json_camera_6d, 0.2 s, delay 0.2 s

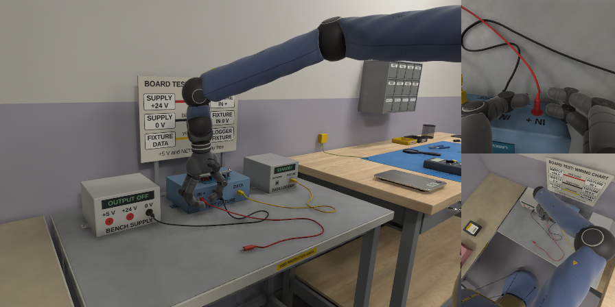R -81 162 1023, 5 95 29, -81 21 -55, 28, tips 0 -26 158, 15 24 160, -15 24 160. Base. Camera 437, 3 -97 -23
{"arm": {"position": [-0.081, 0.162, 1.023], "rotation": [0.586, 0.209, -0.783, -0.809, 0.211, -0.549], "gripper": 0.028, "thumb": [0.000, -0.026, 0.158], "index": [0.015, 0.024, 0.160], "middle": [-0.015, 0.024, 0.160]}, "base": [0.000, 0.000, 0.000]}

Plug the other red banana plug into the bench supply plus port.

{"arm": {"position": [-0.055, 0.144, 0.985], "rotation": [0.698, 0.313, -0.644, -0.711, 0.199, -0.674], "gripper": 0.028, "thumb": [0.000, -0.026, 0.159], "index": [0.015, 0.025, 0.160], "middle": [-0.015, 0.025, 0.160]}, "base": [0.000, 0.000, 0.000]}
